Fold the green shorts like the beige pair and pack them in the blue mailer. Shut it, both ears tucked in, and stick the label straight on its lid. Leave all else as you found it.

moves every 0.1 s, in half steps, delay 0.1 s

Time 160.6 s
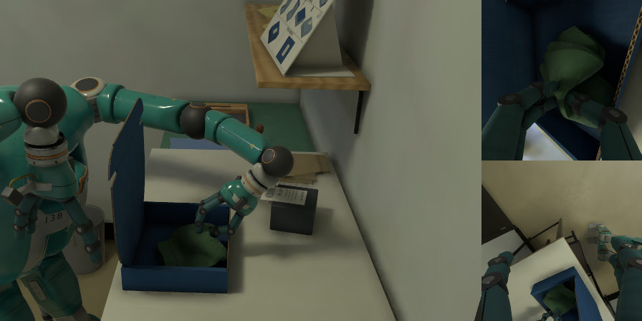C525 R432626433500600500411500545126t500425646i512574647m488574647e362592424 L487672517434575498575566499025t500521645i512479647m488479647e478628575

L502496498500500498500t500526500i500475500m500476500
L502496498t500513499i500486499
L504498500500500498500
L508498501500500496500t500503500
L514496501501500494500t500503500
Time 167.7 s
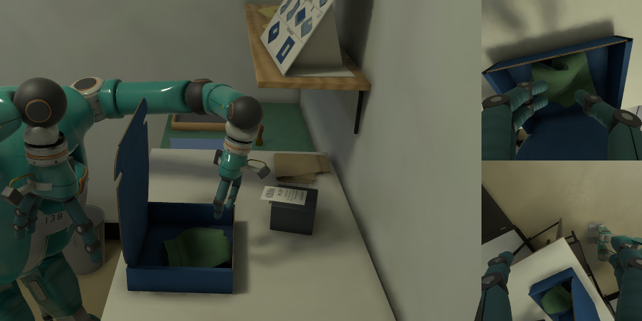C525 R432626433500600500411500545126t500425646i512574647m488574647e362593424 L496658517481598500472494404032t500524644i512475646m488475646e481615585

L500500500496522498500t500503501i500499501m500498501
L498502500494524497500
L498502500494526499500t500504501i500497501
L500502502496526500500
L500504500496526498500
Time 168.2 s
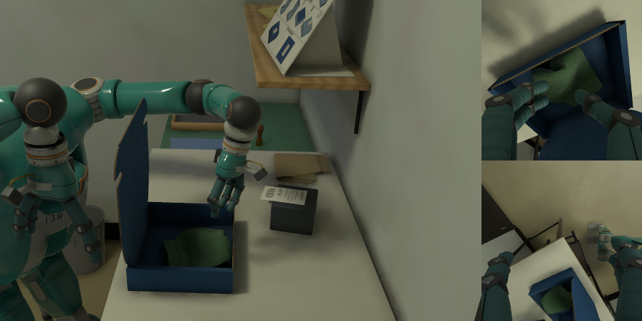C525 R432626433500600500411500545126t500425646i512574647m488574647e362593424 L496658517482598500448490415035t500526645i512475647m488475647e481616585

L498504500494528497500
L498504500494528499500
L498504502496528500500
L498504500496530498500
L498502500494530497500
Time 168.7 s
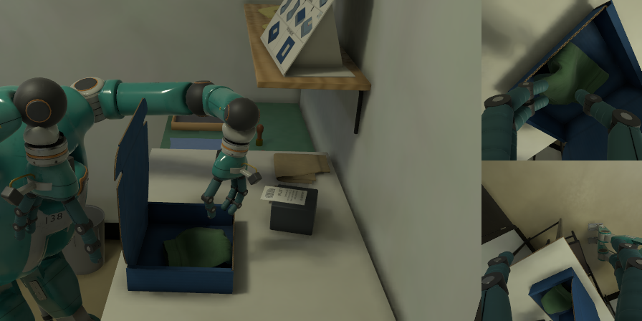C525 R432626433500600500411500545126t500425646i512574647m488574647e362593424 L495659517484599500427488433035t500527645i512474647m488475647e481617586

L498504500494530497500
L498504500496530498500
L498504500496530500500
L498506500494530499500
L498506502494530497500
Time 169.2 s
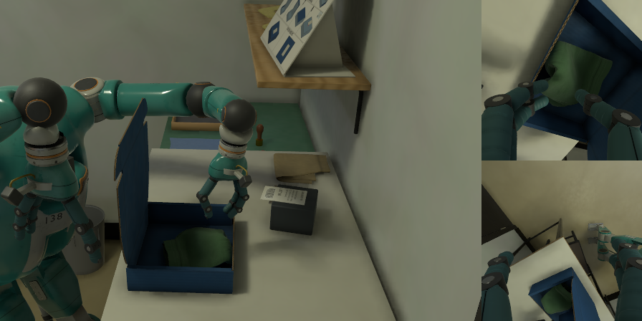C525 R432626432500600500411500545126t500425646i512574647m488574647e362593424 L495660517485599500410487458035t500527645i512474647m488475647e481618587

L498506502496530498500
L498510500496532498500
L498514500496534498500
L496518500494534499500
L496522500494530499500
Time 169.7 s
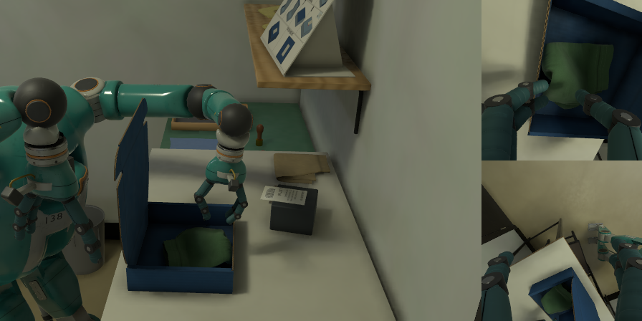C525 R432626432500600500411500545126t500425646i512574647m488574647e362593424 L494663517487599500402487485035t500527645i512474647m488475647e482620587

L498524500498522498500
L498522500498514498500
L498522500
L500520500
L500520500
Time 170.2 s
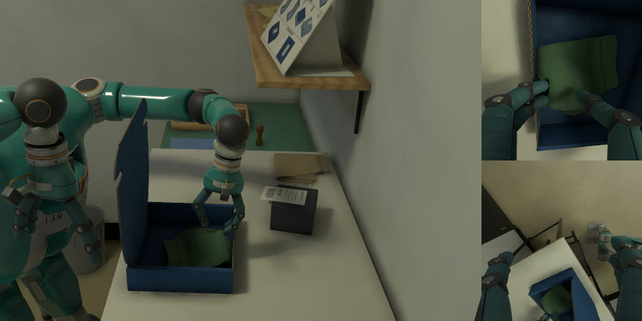C525 R432626433500600500411500545126t500425646i512574647m488574647e362593424 L494670517488599499401488500035t500527645i512474647m488475647e482624588

L498520500
L498518500
L498514500
L496514500
L494514499
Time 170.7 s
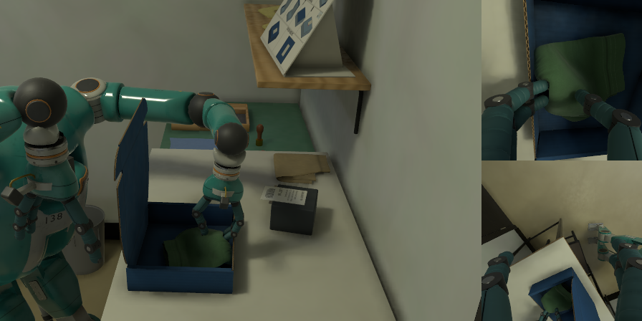C525 R432626433500600500411500545126t500425646i512574647m488574647e362593424 L493674517488599499401488500035t500527645i512474647m488475647e482626589

L490512499
L488510501
L486508501
L486508501
hold
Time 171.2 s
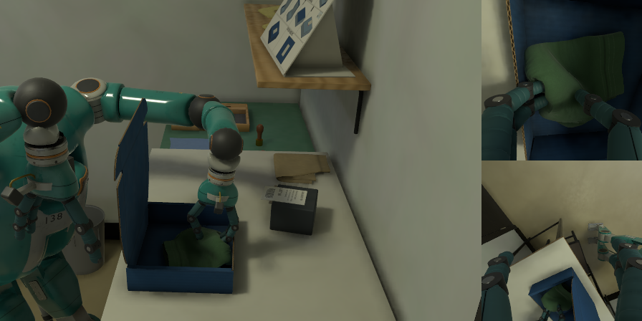C525 R432626433500600500411500545126t500425646i512574647m488574647e362593424 L490677517488599499401488500035t500527645i512474647m488474647e483628590

L498502500
hold
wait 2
L502500496
L507500495
L507502493
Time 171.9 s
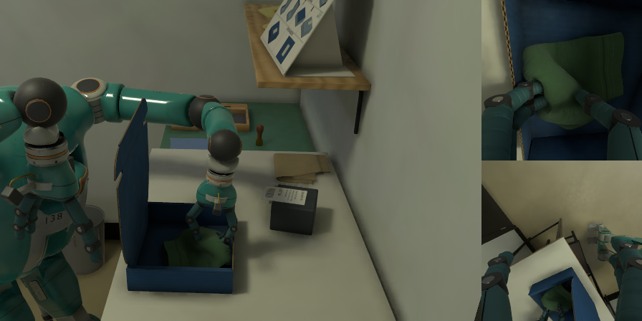C525 R432626433500600500411500545126t500425646i512574647m488574647e362593424 L490677517488599499401488500035t500527645i512474647m488474647e482628589

L503502492
L499502494
L497502494
L495504493
L495504493
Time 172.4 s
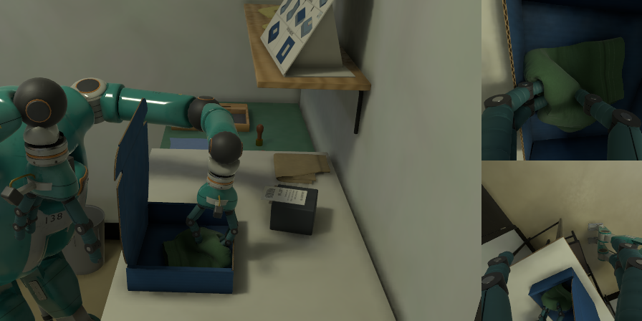C525 R432626433500600500411500545126t500425646i512574647m488574647e362593424 L490678515488599499401488500035t500527645i512474647m488474647e482628587

hold
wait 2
Lt500495500i500505500m500505500
hold
Lt500495500i500506500m500505500
Lt500495500i500506500m500506500
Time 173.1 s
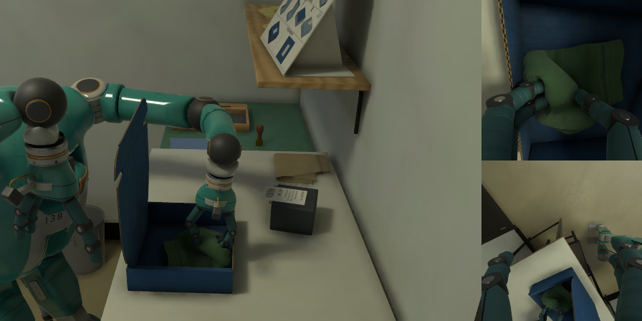C525 R432626433500600500411500545126t500425646i512574647m488574647e362593424 L489678514488599499401488500028t500523646i512478647m488478647e482628587

Lt500495500i500506500m500506500
Lt500495500i500506500m500506500
Lt500495500i500506500m500506500
Lt500494500i500506500m500506500
Lt500494499i500507499m500507499
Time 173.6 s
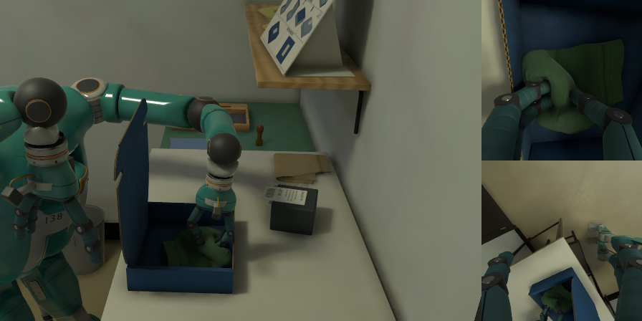C525 R432626433500600500411500545126t500425646i512574647m488574647e362593424 L489678514488599499401488500016t500517646i512485647m488484647e482628587

Lt500494499i500507499m500507499
Lt500494499i500507499m500507499
Li500506499
Lt500499499i500507499m500507499
Lt500499499i500508499m500507499
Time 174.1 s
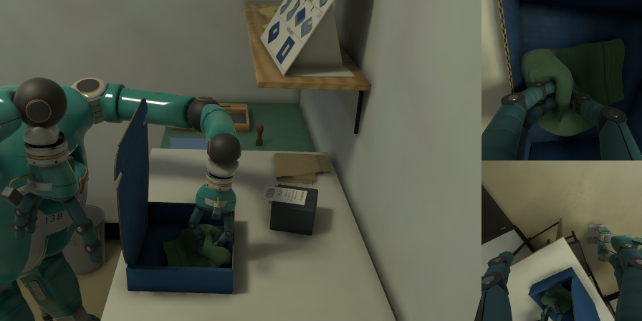C525 R432626433500600500411500545126t500425646i512574647m488574647e362593424 L489678514488599499401488500008t500514646i512489648m488489648e482628587

Lm500507499
Li500508499m500508499
Lt500497499i500508499m500508499
Lt500491497i500508497m500507497
Lt500480491i500515492m500514492
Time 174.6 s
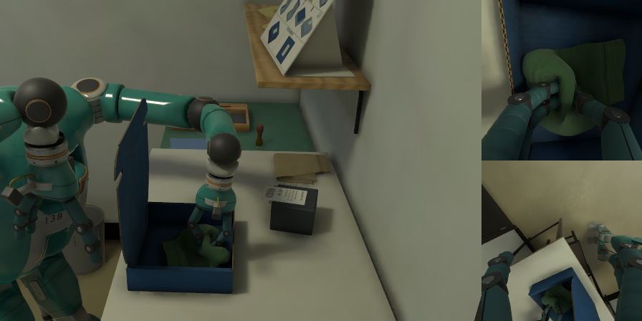C525 R432626433500600500411500545126t500425646i512574647m488574647e362593424 L489678514488599499401488500007t500518647i512494649m488494649e482628587

Lt500471485i500522487m500521488
Lt500469484i500523487m500522488
Lm500522488
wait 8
L496492502
L492486501500502498500
L492482501500502496500
L494482501500500496500
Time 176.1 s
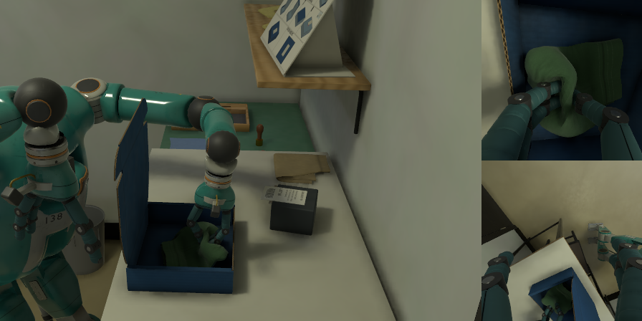C525 R432626433500600500411500545126t500425646i512574647m488574647e362593424 L488676515489599500401489501004t500515646i512495648m488495647e482627587

L492480501500500496500
L490480501
L490478501500500498500
L490476501500500496500
L488476501500500496500
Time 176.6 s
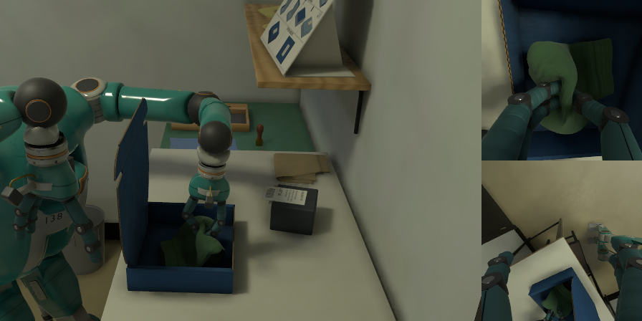C525 R432626432500600500411500545126t500425646i512574647m488574647e362593424 L486671515492600500400492501004t500515646i512495648m488495647e482624588

L486476503
L486474503500500498500
L486474501500500496500
L486474501
L486474503500500498500
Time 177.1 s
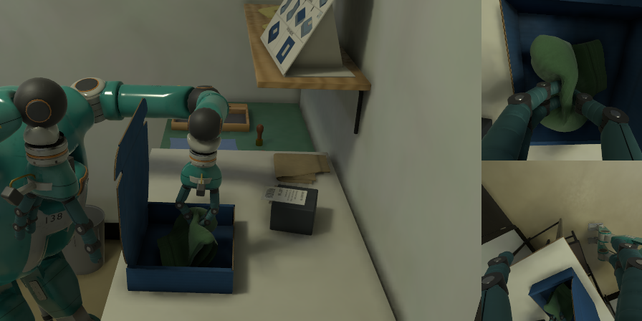C525 R432626433500600500411500545126t500425646i512574647m488574647e362593424 L482664515496600500400496501004t500515646i512495648m488495647e482620588

L486476503500500496500e496472502
L484476502e496468502
L484476500500500498500e496470502
L486482501e496476500
L488478501500500498500
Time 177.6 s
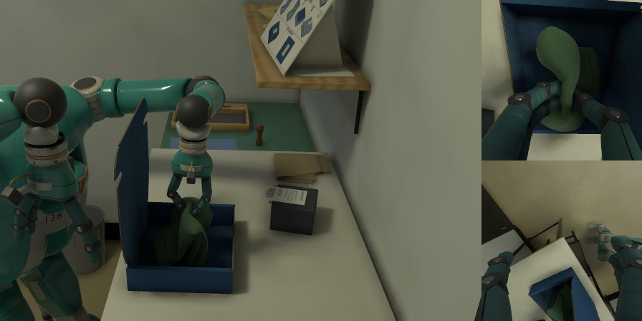C525 R432626432500600500411500545126t500425646i512574647m488574647e362592424 L478658516498600500400498501004t500515646i512495648m488495647e481612588

L488480501
L486484501
L488484501500500498500
L488484501
L490486501
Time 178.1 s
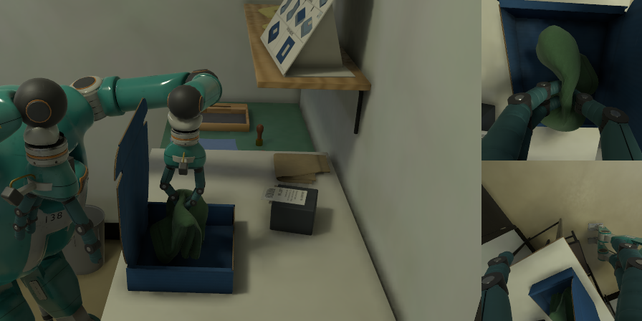C525 R432626432500600500411500545126t500425646i512574647m488574647e362592424 L475653516500600500400500501004t500515646i512495648m488495647e480609588

L494492501
hold
L500498500
hold
hold
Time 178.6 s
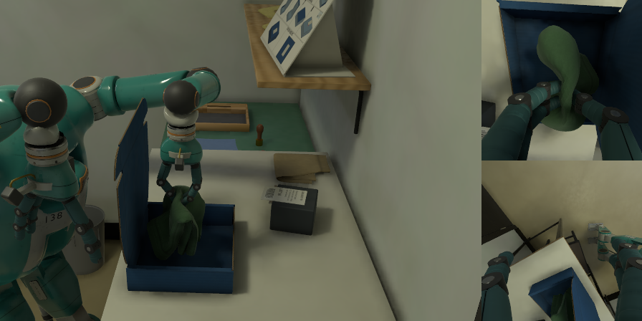C525 R432626433500600500411500545126t500425646i512574647m488574647e362592424 L474651516500600500400500501004t500515646i512495648m488495647e480609588

hold
hold
hold
L500502500500500504500
L502506500499500508500
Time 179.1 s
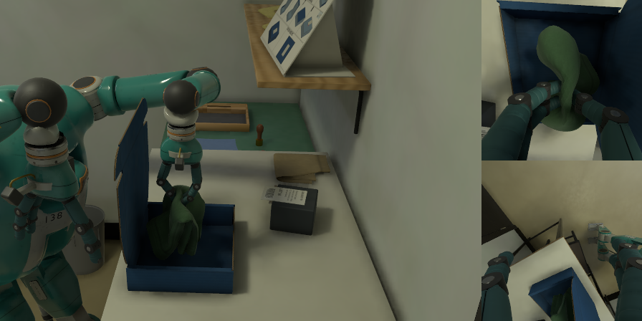C525 R432626432500600500411500545126t500425646i512574647m488574647e362592424 L473651516500600500400500501004t500515646i512495648m488495647e480609588

L502508500499500510500
L502510502499500512500
L502512502501500514500
L504516500501500514500
L504518500498500516500
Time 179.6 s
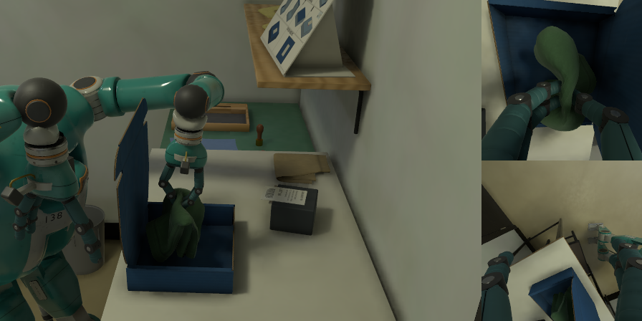C525 R432626433500600500411500545126t500425646i512574647m488574647e362592424 L474654517488599500401488501004t500515646i512495648m488495647e481613589

L504520500498498516500
L506522503500498516500
L508524503501500514500
L508524501499500514500
L508524501499500512500
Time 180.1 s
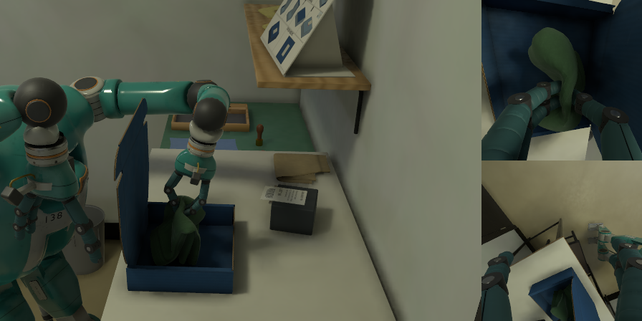C525 R432626432500600500411500545126t500425646i512574647m488574647e362592424 L475660517474597499403474500004t500515646i512495648m488495647e482619589

L510522501499500510500
L508520501499500510500
L504512500
hold
L500500500
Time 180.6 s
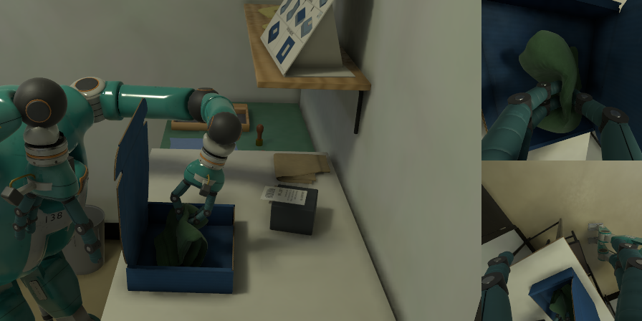C525 R432626432500600500411500545126t500425646i512574647m488574647e362592424 L477665517466594498406466500003t500515646i512495648m488495647e482623589

hold
L502500500
L506504503
L508506503502502500500
L510508503
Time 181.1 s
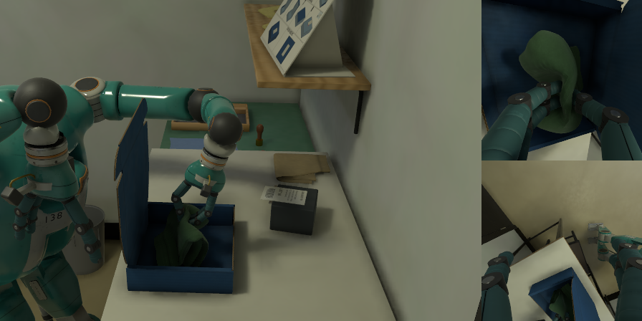C525 R432626433500600500411500545126t500425646i512574647m488574647e362592424 L478666517466594499406466501003t500515646i512495648m488495647e482623589

L510510503
L512512505
L514512505500500498500
L513512507
L511512507500500498500
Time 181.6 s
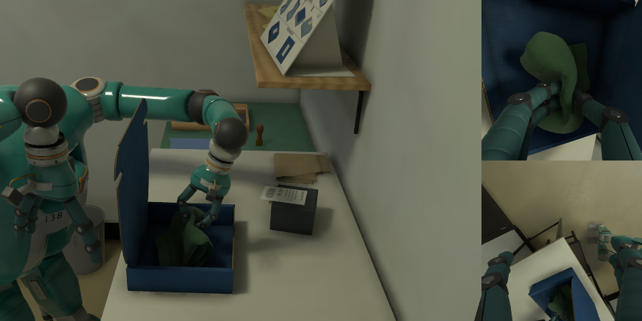C525 R432626433500600500411500545126t500425646i512574647m488574647e362592424 L481669519467594500406467501003t500515646i512495648m488495647e482625590

L511512507500500496500
L511512507500500496500
L510512505500500496500
L510510505500500496500
L509510507498500496500
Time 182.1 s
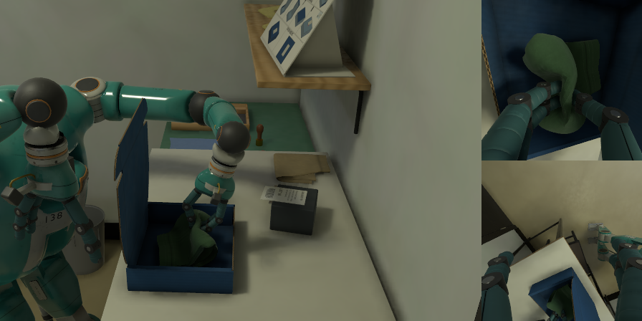C525 R432626432500600500411500545126t500425646i512574647m488574647e362592424 L484672521471596500404471501003t500515646i512495648m488495647e483625592

L507508507
L504504502500500498500
L500502500
hold
hold
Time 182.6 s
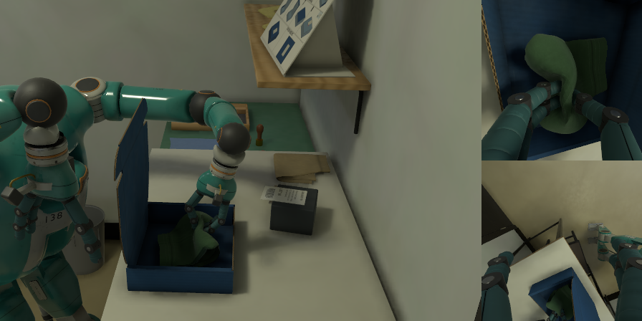C525 R432626432500600500411500545126t500425646i512574647m488574647e362592424 L485673521472596500404472501003t500515646i512495648m488495647e483626593

L502504498
L502508496
L503512494500502500500
L503512494
L501512494498502500500
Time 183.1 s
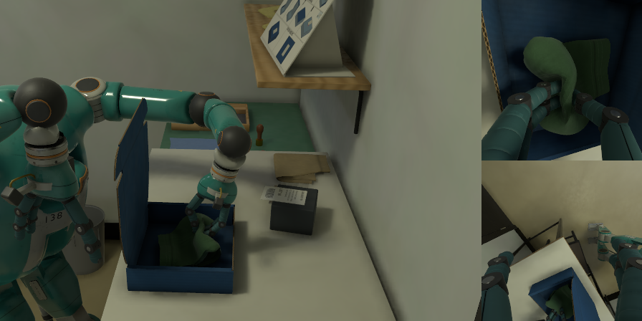C525 R432626432500600500411500545126t500425646i512574647m488574647e362592424 L486675520472596500404472502003t500515646i512495648m488495647e482627591

L501512492498504500500
L501512490498504500500
L499512488
L499512488498504500500
L501510488
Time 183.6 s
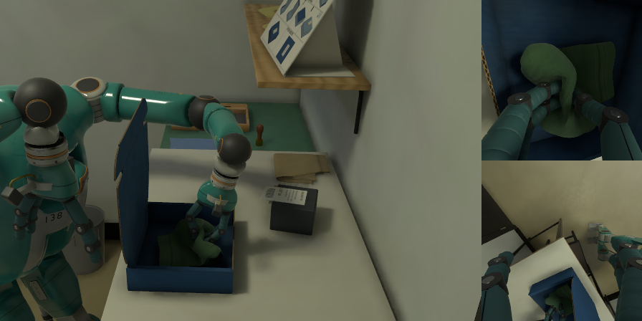C525 R432626432500600500411500545126t500425646i512574647m488574647e362592424 L486679518472596499404472506003t500515646i512495648m488495647e482629589

L501510488500504500500
L499508490
L499508490498502500500
L501506490498504500500
L501504494
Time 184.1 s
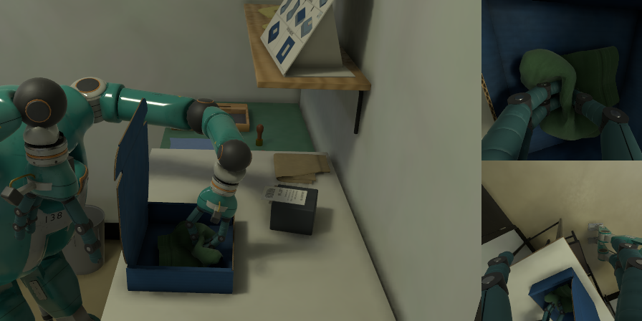C525 R432626433500600500411500545126t500425646i512574647m488574647e362592424 L486681515472596499404472509003t500515646i512495648m488495647e481630586

hold
hold
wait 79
L498490502500500496500
L496478504499500492500
L494472503499500492500
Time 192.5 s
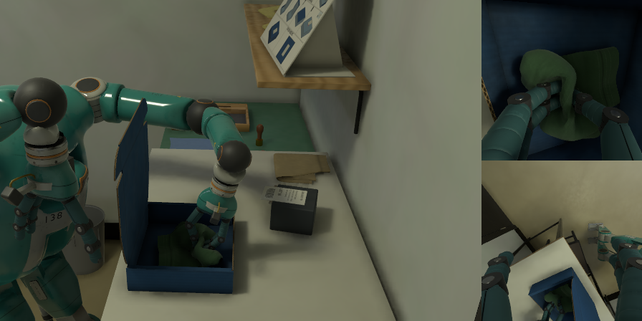C525 R432626432500600500411500545126t500425646i512574647m488574647e362592424 L486679515474597500404474509003t500515646i512495648m488495647e482628587

L494472503501500492500
L494470503501500492500
L494468503499500492500
L492466501499500490500
L490464499501500488500
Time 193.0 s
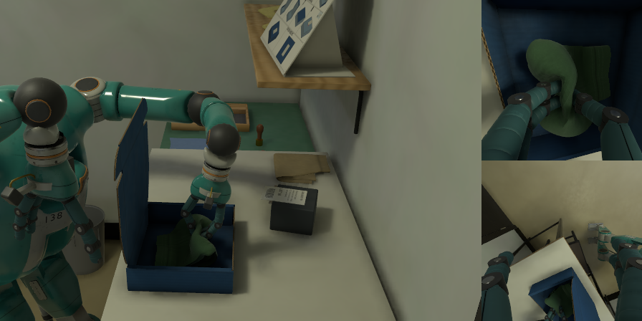C525 R432626432500600500411500545126t500425646i512574647m488574647e362592424 L484671516482598499402482509003t500515646i512495648m488495647e482623589

L488462499501500488500
L486460497499500486500
L484458494499502486500
L482460494501502486500
L480462494501502488500
